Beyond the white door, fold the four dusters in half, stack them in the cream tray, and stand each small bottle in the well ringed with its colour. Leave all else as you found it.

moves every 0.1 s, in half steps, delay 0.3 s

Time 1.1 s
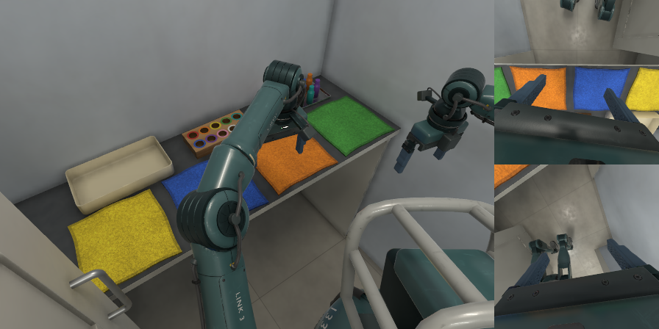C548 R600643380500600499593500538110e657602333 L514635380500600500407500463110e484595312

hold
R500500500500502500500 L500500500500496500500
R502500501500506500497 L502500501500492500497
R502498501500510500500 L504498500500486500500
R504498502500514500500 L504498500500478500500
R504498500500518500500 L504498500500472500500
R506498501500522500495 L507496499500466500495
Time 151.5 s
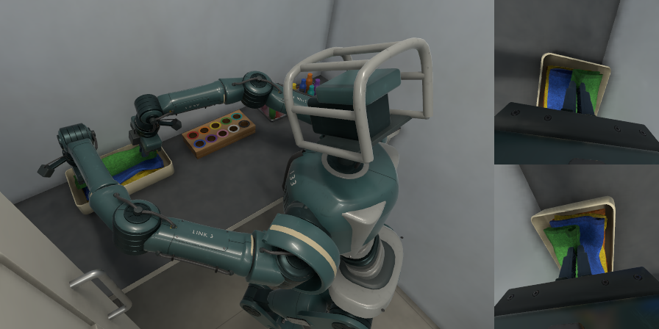C548 R413674419466593515553533422006e501628439 L375673393466593516447467578005e443628328

R512522484491500491500 L512524484488500492500
R509520484492500494500 L509520484489500495500
R507514490493500497500 L507514490493500497500
L504506495497500497500
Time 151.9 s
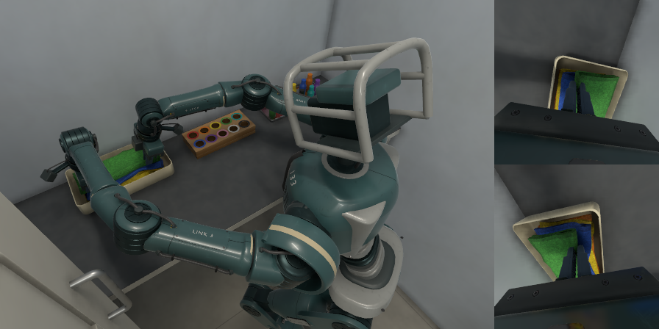C548 R415679416471595509555524420006e500631440 L377678389471595509445476580005e443630328

R501502498
hold
hold
R503502497499500497500 L502502496497500501500
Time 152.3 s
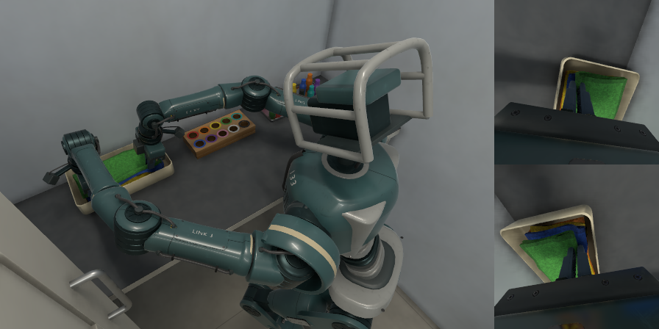C548 R416682414474596504555518419006e500632441 L379681387474597504445482581005e443630329

R504504495497500497500 L504502495496500498500
R505504494496498498500 L505502494496500498500
R506502496496498498500 L504502495496500498500
hold
hold
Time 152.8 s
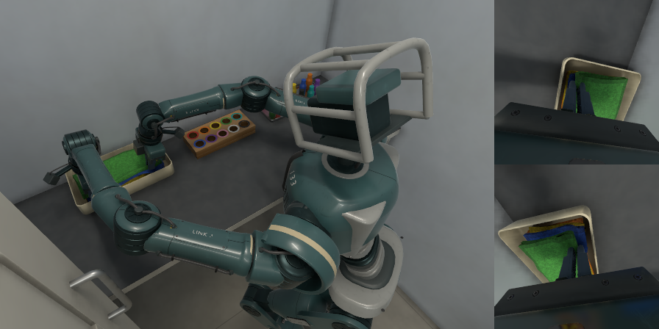C548 R417682413475597503555517419006e500633441 L379681387475597503445483581005e443630328

hold
hold
L500502500
hold
L501502498
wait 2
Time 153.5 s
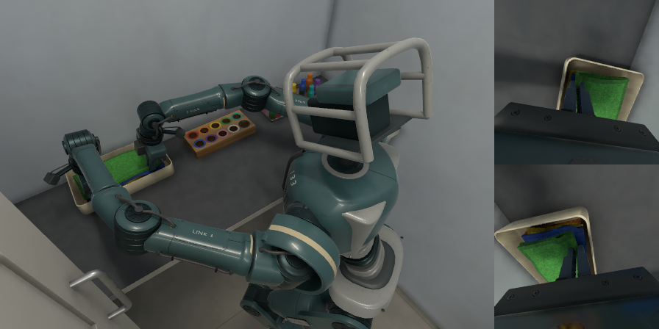C548 R418682413476597501556515419006e500633442 L380681386476597502444484582005e443630328

hold
R501502498500500500510 L500502500500500500511
hold
hold
R500500500
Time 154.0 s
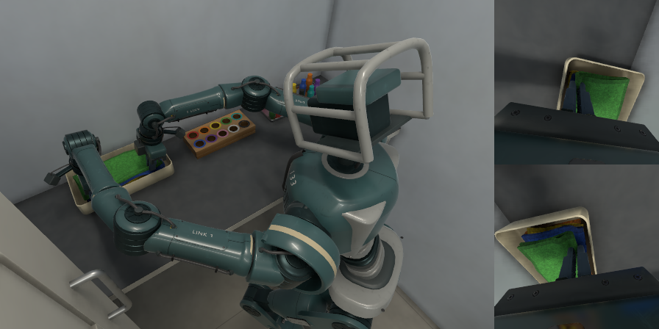C548 R418682413476597501556515419006e500633442 L380681386475597502444484582005e443630328

hold
hold
hold
hold
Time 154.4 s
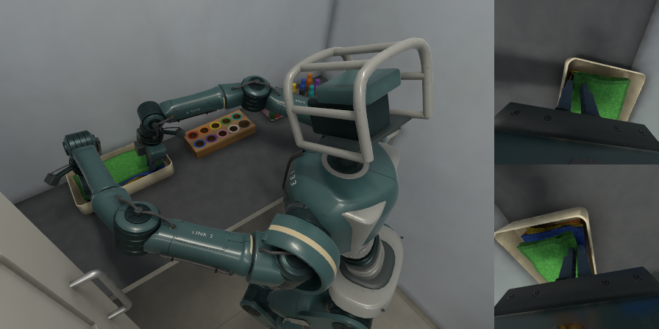C548 R418683413475597501556515419006e500633442 L380682386475597502444484582016e443630328

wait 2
R500492500 L500490500
R500482500500502500500 L500480500
R502470501 L500468500500498500500
R502464501501502498508 L500462500500498500508
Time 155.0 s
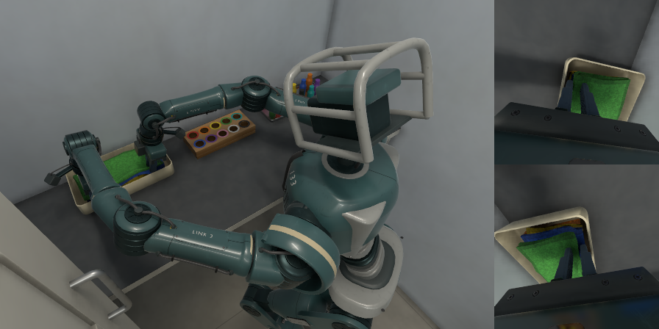C548 R418683413476597501556515419016e500633442 L380682386476597502444485582016e443630328

R501460503 L501458503
R500458504502500501517 L500458504502500501516
R499458506 L498458508
R499460511504500502508 L499458511502500501508
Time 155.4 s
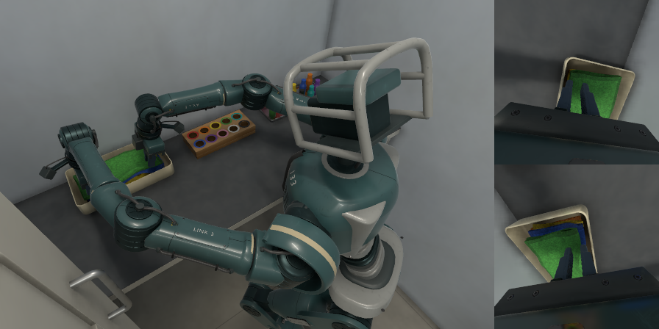C548 R418676413476597502555515418021e500630440 L380674386475597502444484581021e443628329

R500460513 L500460513504500502500
R500460513504500502504 L500462513503500503504
R500470509 L499468511
R501478507 L499478506
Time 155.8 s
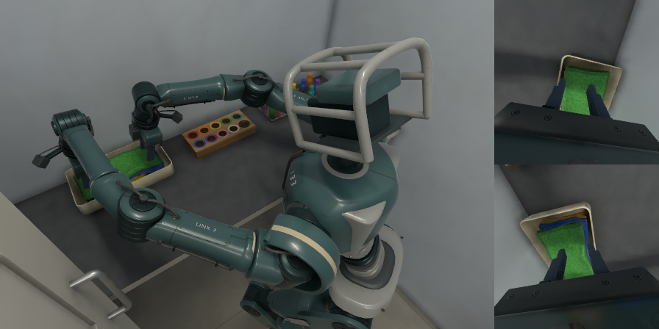C548 R418668414475597503555517418040e501626438 L380666388475597503444483581040e445625332

R500488504 L500490504
hold
L500500500
hold
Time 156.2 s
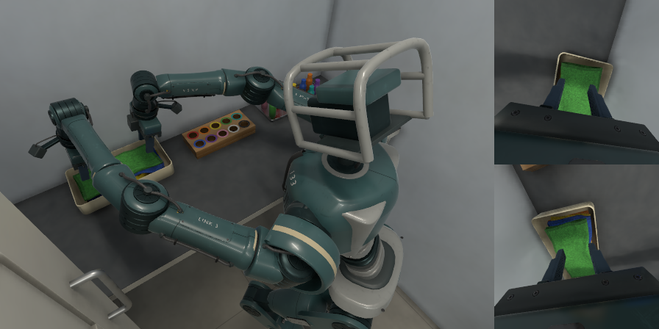C548 R418661417474597505555519419044e502623437 L380659390474596504444481581044e446622335

R502502501
R508502506502496501500 L500500500
R515500516503492499500 L501500503
R524498524505486498500 L505500504
R532500530506482496500 L505500504
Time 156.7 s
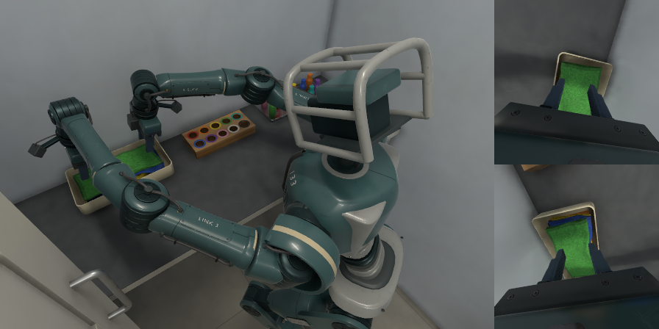C548 R418661417474597505555519419044e502623437 L380659390474596504444481581044e446622336

R543500540509476495500 L505498504500498500500
R550500545511472496497 L507498508
R553500548511470494500 L509498509
R553500548511472494500 L507498508
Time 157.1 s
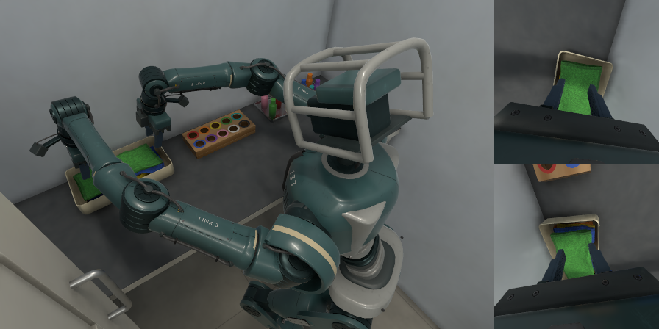C548 R424661422476597506565521427044e505621446 L381659391474596504444481581044e446622336

R553502548511472494500 L506500505498498499500
R554502549512472492500 L508500506
R554502549512472492500e544492547 L507498508
R553500548511470494500e547492546 L506498507500498500500
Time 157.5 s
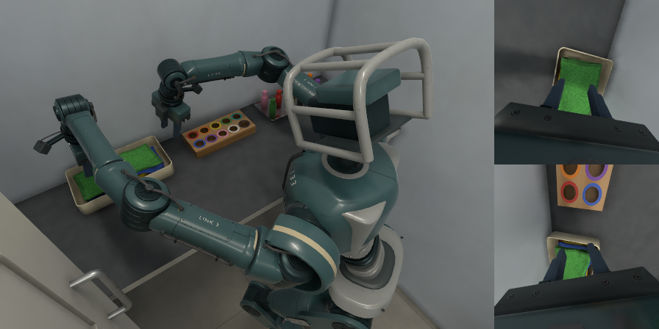C548 R435661433477597509579524444041e513620460 L382659392474596504443481580044e447621336

R553500548510470493500 L508498506
R553502548510472493500 L508498506
R553502548511472494500 L506498505499498502500
R553500548512472492500 L506498507
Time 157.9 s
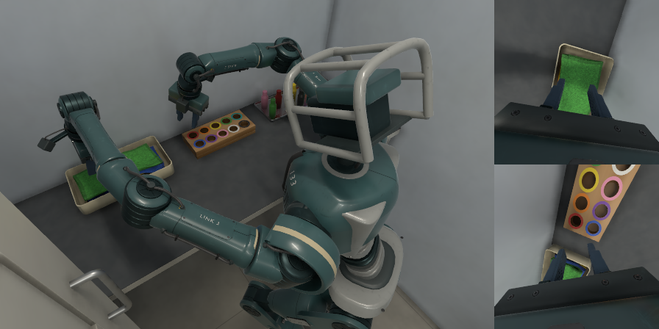C548 R447661443479597513591524466041e523619471 L384658394474596503442482580044e447621337

R552500550512472492500 L507500508498498499500
R552502550511472494497 L507500508
R554502549511472494500 L507500508
R553500548511472494500 L508498506
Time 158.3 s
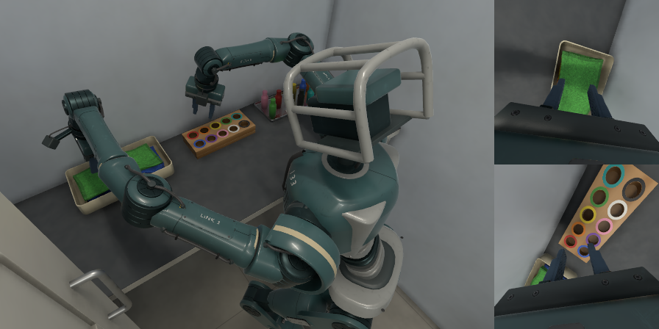C548 R457662453480597516596522485041e533619480 L385658395473596502442482579044e447620338

R551500548511472494500 L508498506500498500500
R553502548511472494500e560506523 L506498505
R553502548512472492500 L507498508
R552500550512472492500 L507498508497498501500
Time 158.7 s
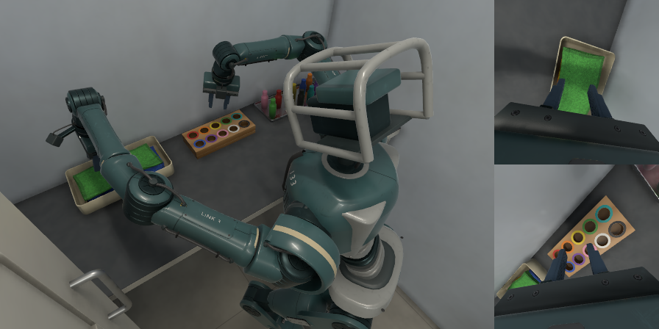C548 R470662465480596521598518511038e545621487 L387658397474596501441483579044e448620339

R552502550511472494500 L507500508
R553502548511470494500 L506500507
R553500548512470492500 L508498506
R551500548512472492500 L508498506500498500500
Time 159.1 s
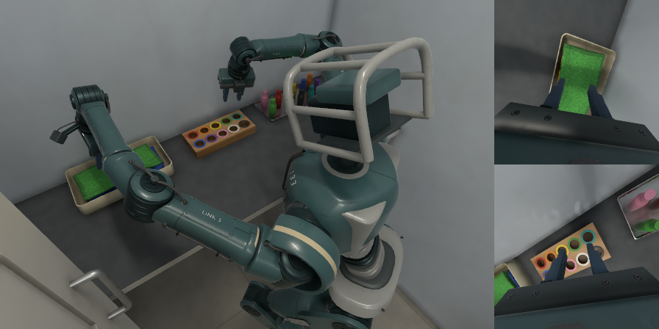C548 R482662475479595525594512533038e558624492 L389658398473596499440484578044e448620340

R545502541509476495500 L506498505
R538502533507480494497 L504500506
R528500526506486496497 L503500503
R520500518505490498500 L504500502
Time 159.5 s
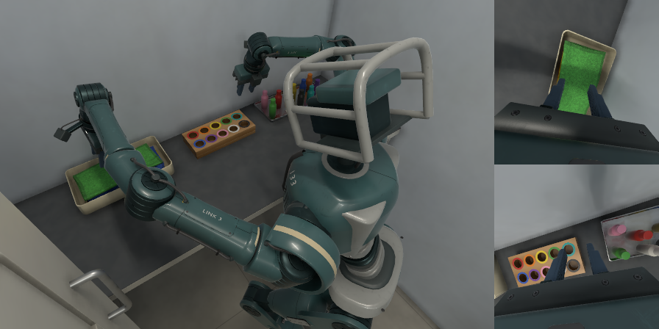C548 R491662484478593528586505552038e572629495 L390657399473596499439484578044e449619341

R511500509 L502500501
hold
hold
hold
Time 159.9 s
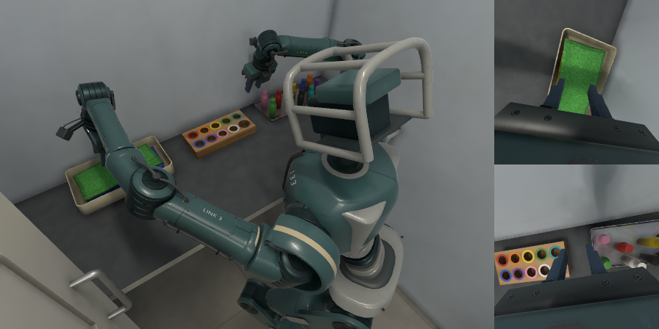C548 R498663490476593529578501562035e580632496 L391657400473596499439484577044e449619341

B500500499
B498504494
B494512484
B490520473
B487526464
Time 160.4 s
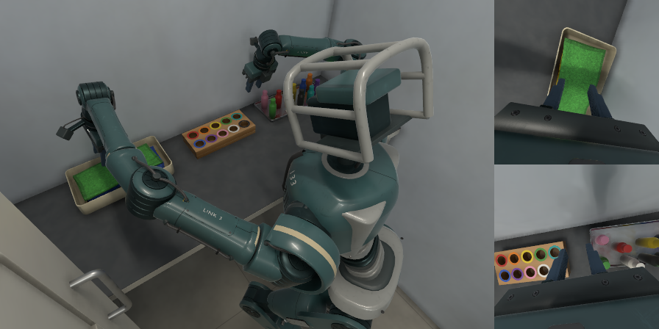C548 R499663491476593529579501562035e580632496 L391657401473596499439484578044e449619341

B485530459
B484532456
B485531457
B487528461
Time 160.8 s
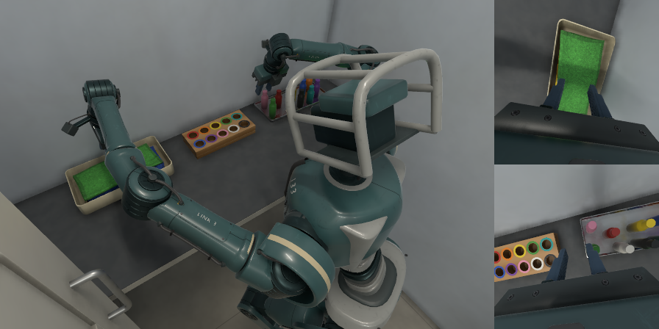C548 R509663485479593531584501555035e589632485 L395657405473596501446484583044e447619341

B489522468
B492515478
B496508489
hold
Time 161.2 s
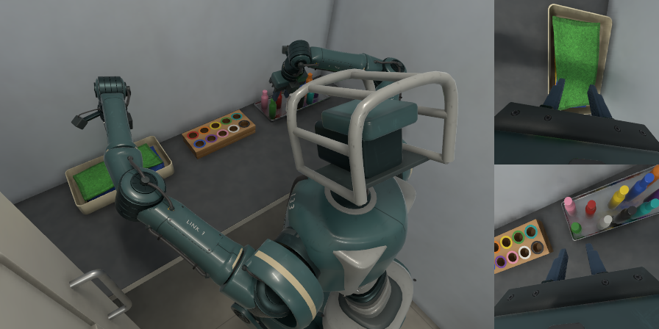C548 R524663475483593534590501544035e604632465 L400657410474596505457484589044e444619340

hold
hold
hold
hold
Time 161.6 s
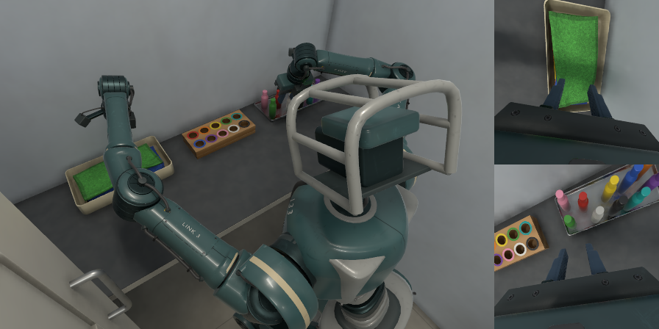C548 R527663473484593534591501541035e608632458 L401657411474596505459484590044e443619340

R497502507
R491506514
R486510520
R483510527
R479512536
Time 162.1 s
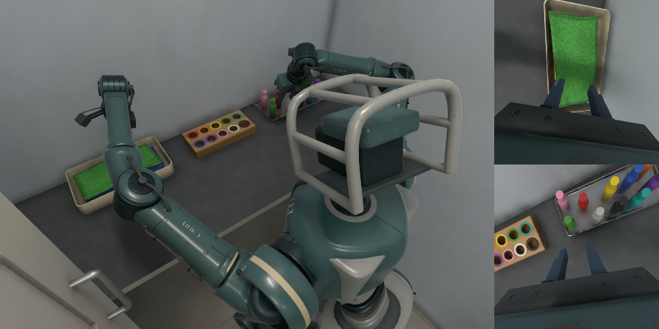C548 R527663474484593534591501541035e607632458 L401657412474596505459484590044e443619340

R475516539
R476516537
R481512531501498498500
R487510523
